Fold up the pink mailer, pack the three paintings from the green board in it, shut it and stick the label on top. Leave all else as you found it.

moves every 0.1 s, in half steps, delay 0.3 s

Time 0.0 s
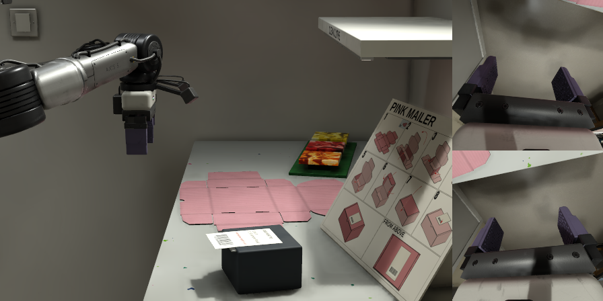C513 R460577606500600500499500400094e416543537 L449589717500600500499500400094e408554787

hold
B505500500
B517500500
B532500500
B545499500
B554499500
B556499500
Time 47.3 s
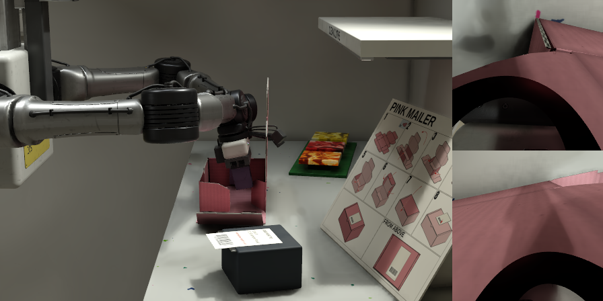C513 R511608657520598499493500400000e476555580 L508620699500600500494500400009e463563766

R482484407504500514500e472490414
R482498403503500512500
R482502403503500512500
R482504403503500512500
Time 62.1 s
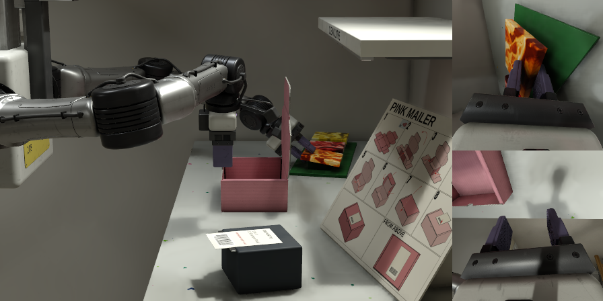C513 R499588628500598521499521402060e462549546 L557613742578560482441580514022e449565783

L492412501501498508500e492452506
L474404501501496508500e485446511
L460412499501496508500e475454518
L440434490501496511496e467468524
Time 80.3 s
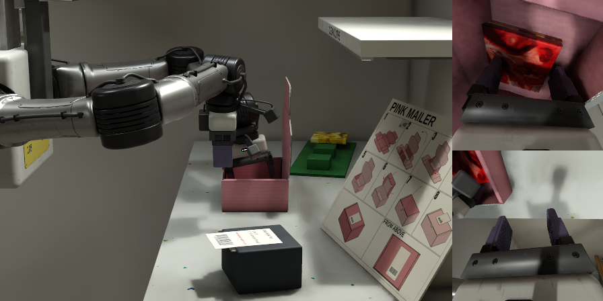C513 R499588628500598521499521402060e462549546 L517615670521598499402521501080e474554743

L489456501
L496484500
hold
hold
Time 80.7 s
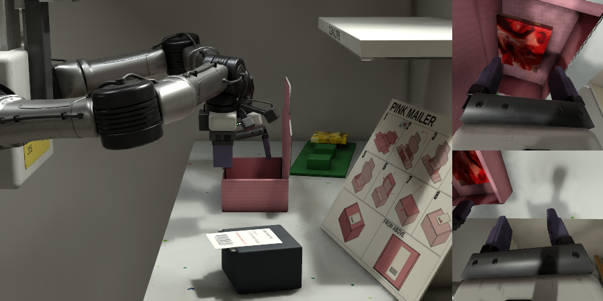C513 R499588628500598521499521402060e462550546 L514599670521598499402521501080e472545745

L500502500
R496500502 L498502501 B501500500
R492500501 L494502501 B503500500
R489500501 L489500501 B505499500
R487500500 L487498500 B507499500
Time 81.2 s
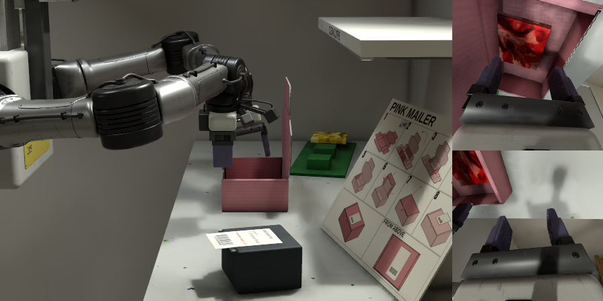C513 R499588628500598521499521402060e462550546 L513598670521598499402521501080e472544745

R482500499 L482498499 B509500500
R478500501 L477500502 B511501500
R475500503 L475500503 B513500500
R472500502 L474500501 B514499500
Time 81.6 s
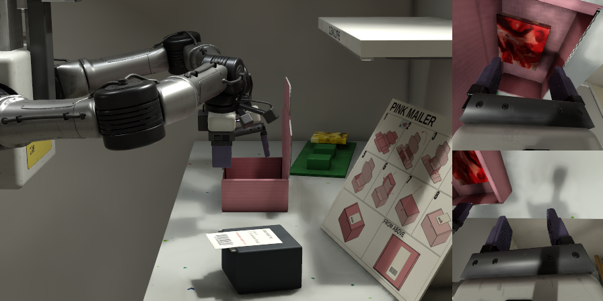C513 R499588628500598521499521402060e463550545 L513598670521598499402521501080e473544746

R472498497 L471500498e495488504 B515500500
R469498499 L467500500 B515500500
R467500504 L469500503 B516500500
R468502502 L470500501501500502500 B516500500
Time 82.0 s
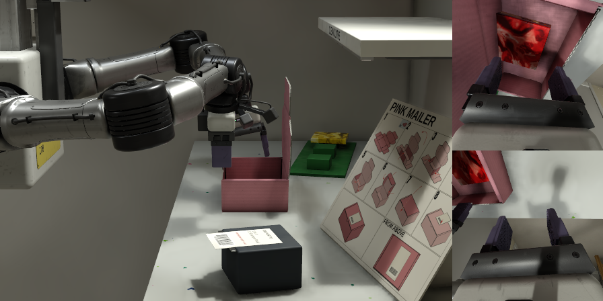C513 R499588628500598521499521402060e469549543 L513598670521598499402521501080e479543748

R470500501 L470500501 B516499500
R471500500e493488494 L470500501 B515499500
R471500498e492490493 L470500501 B514500500
R472500502 L472500502 B513500499
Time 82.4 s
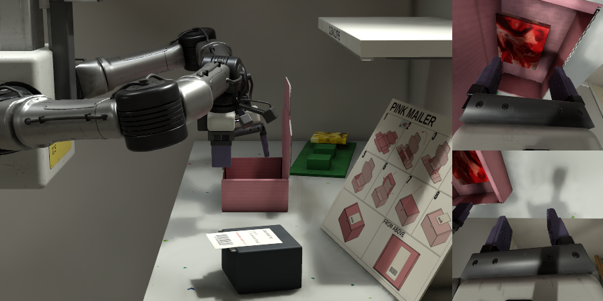C513 R499588628500598521499521402060e473549541 L513598670521598499402521501080e484542749

R475500503 L477500502 B512500500
R480500500 L479500498 B511500500
R484500499 L482500499 B509500500
R487500500 L487500500 B506500500
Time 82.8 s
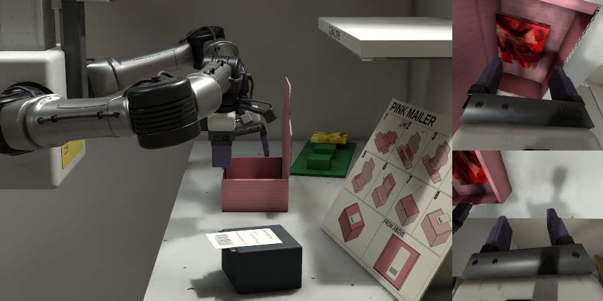C513 R499588628500598521499521402060e478548539 L513598670521598500402521501080e489542750

R489500501 L489500501 B504500500
hold
hold
R500500500
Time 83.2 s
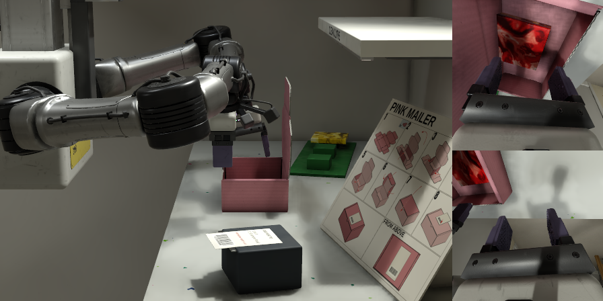C513 R499588628500598521499521402060e481548539 L513598670521598500402521501080e493541750

hold
hold
L499498507500498500466
L497490546503488497500
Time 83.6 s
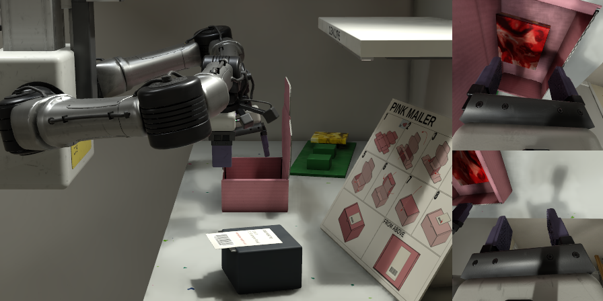C513 R499588628500598521499521402060e481548539 L513598670520598500402520501080e493541751

L492482589507478492500
L490478612508474490500
L488478613508474490500e441486582
L489480611508474490500e436486577
